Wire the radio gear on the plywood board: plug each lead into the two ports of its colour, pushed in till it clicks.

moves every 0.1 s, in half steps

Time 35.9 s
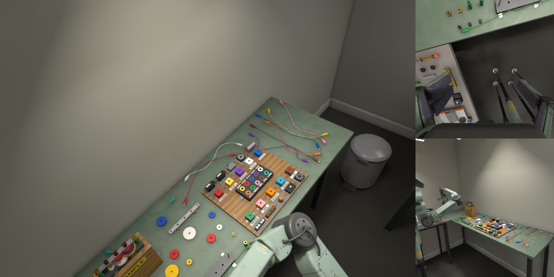C547 R475728265500600500585500553120e535693328

hold
B501499500
B502496501
B504493502
B506488504
B509485505
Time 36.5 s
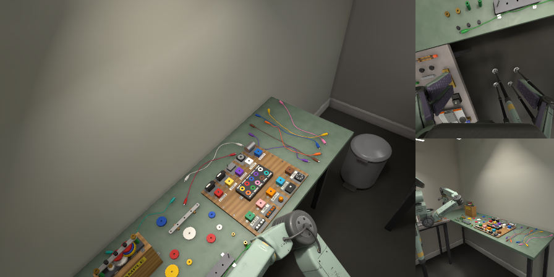C547 R477728267500600500584500554120e536693330

B511480506
B513477507
B515473508
B517471509
B519468510
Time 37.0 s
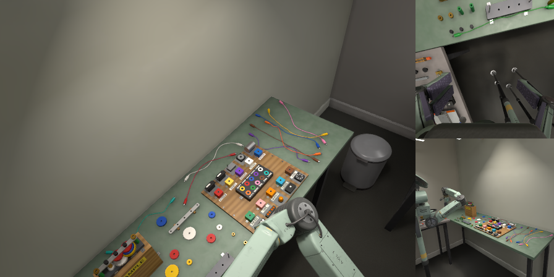C547 R482728276500600500583500556120e540693341

B521466511
B522463512
B523460513
B524458513
B525457513
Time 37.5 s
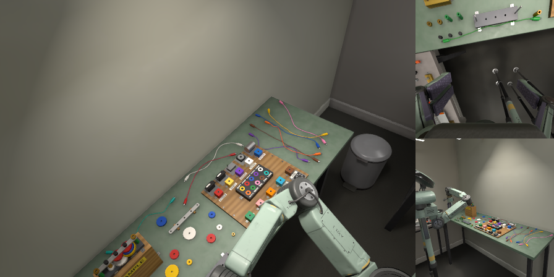C547 R489728291500600500580500560120e544693358

B526456514
B527454515
B527454515
B527453515
B527453514
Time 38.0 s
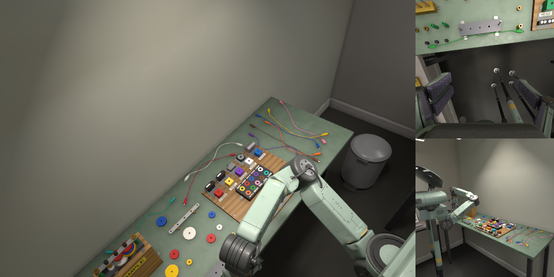C547 R498728309500600500577500564120e549693378

B527453514
B528453514
B527455514
B526456514
B524458514
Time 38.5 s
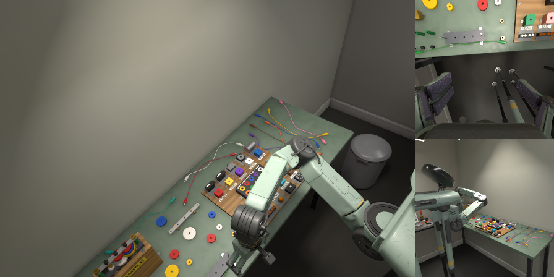C547 R505728328500600500574500567120e553693400

B523460513
B522462512
B521464511
B519466510
B517470509
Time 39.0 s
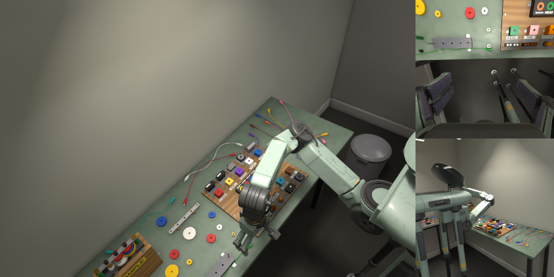C547 R511728343500600500571500570120e555693417

B516474509
B514477508
B512480506
B509483505
B507487504
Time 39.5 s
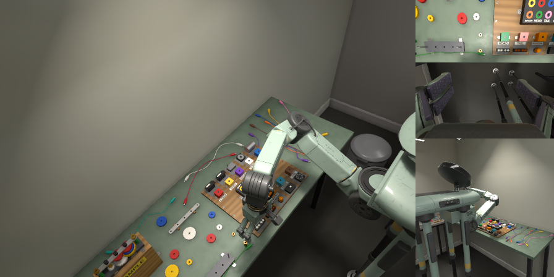C547 R514728352500600500569500572120e556693428

B505491503
B503495501
hold
hold
hold
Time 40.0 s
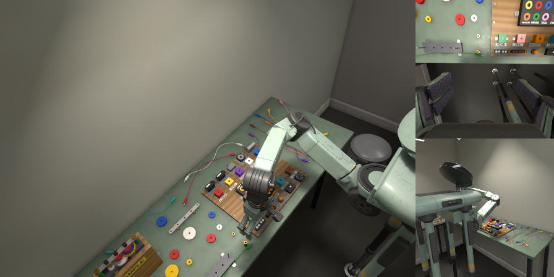C547 R514728354500600500569500573120e556693430

hold
hold
R497504533500520500460
R492508569500544500460
R487514601500568500460
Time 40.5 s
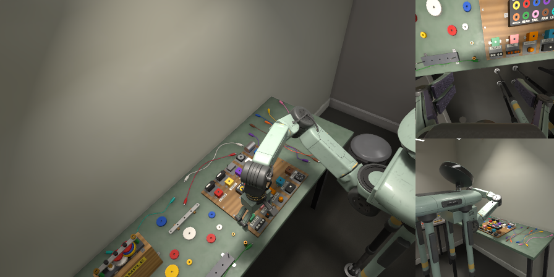C547 R513729363500600500582500558111e560693434

R488516610500580500460
R492516615500588500460
R496514613500590500460
R500512604500588500460e561508539
R504512599500588500460e555516537
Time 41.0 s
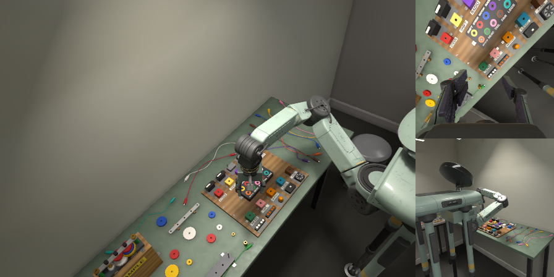C547 R512733391500600499599500483066e578693446

R510514599500590500460e561508532
R512514598503590500462
R519512596503590500500
R523510591500588500500e560512524
R529512590500588500500e557520524
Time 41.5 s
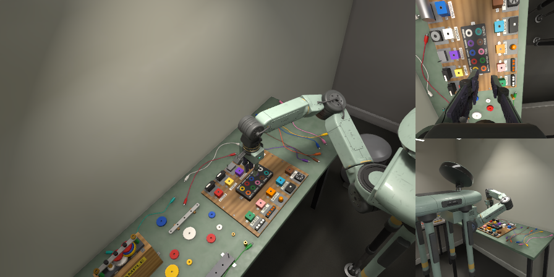C547 R516736416500600499556500417024e595694453

R531514590500590500500
R537512592501590498500
R543510591500590500500e568504510
R549512594500590500500e567520514
R553514594500588500500e569514508
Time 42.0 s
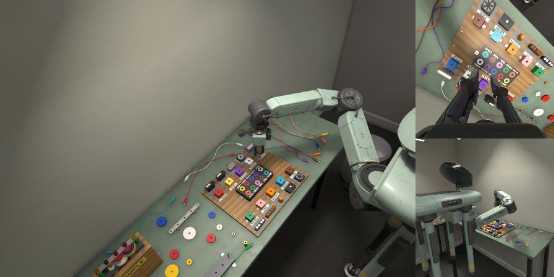C547 R527740440499600499479499402023e612697457

R556514594501582498500
R555512588501574498500
R548510572501560498500
R536508555501542498500
R518504529502522501500
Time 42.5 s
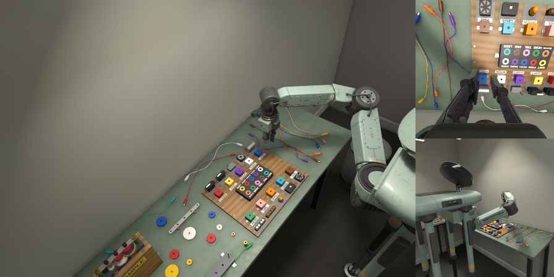C547 R538742459500600500432500427023e627696456

hold
hold
hold
hold
R507504531
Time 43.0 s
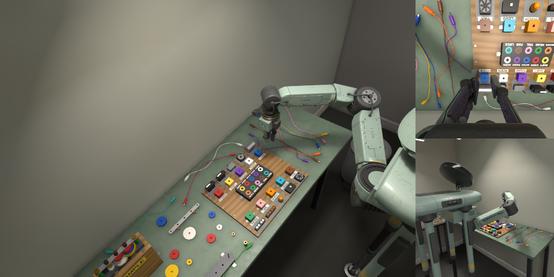C547 R539742460499600500431500427023e628696456

R514508564
R521512597
R524512612
R525512621501500498500
R526514624
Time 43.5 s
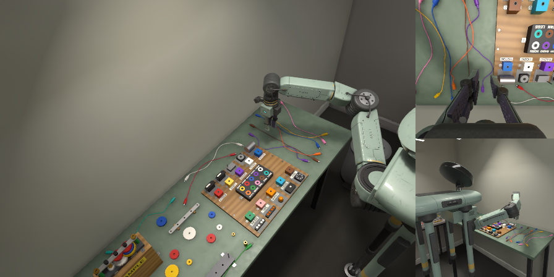C547 R544745486500600499431500428023e629701458

R526514624501500498500
R524516622
R524520622
R525532615
R518554587
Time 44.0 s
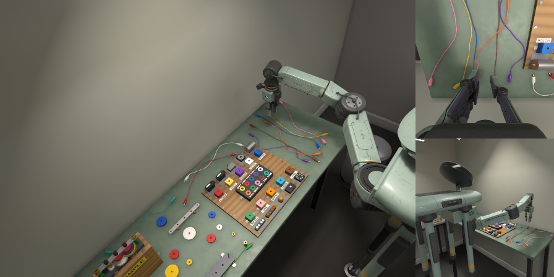C547 R551751517500600499431499428023e620707461

R512572560503502500500
R504572528
R501558508503500500500
R498532499
hold
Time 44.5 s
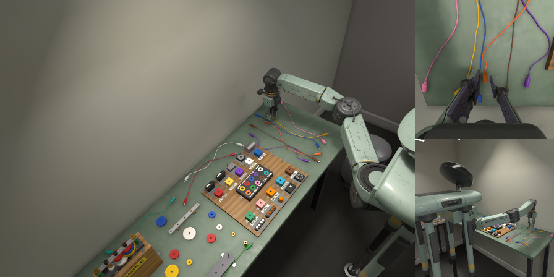C547 R552765522501600500431501428023e619714463

hold
hold
R491532508500498500500
R486564515499496502500
R486576512
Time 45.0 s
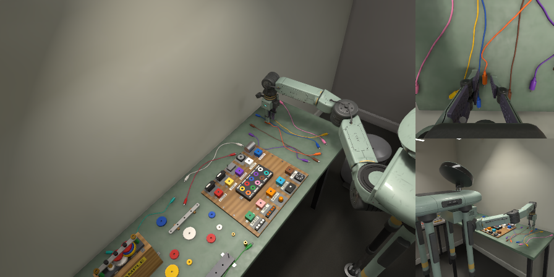C547 R550773523500600499432500427023e618718464

R494558505
R500530500
hold
R500504500
R500502500500500500486
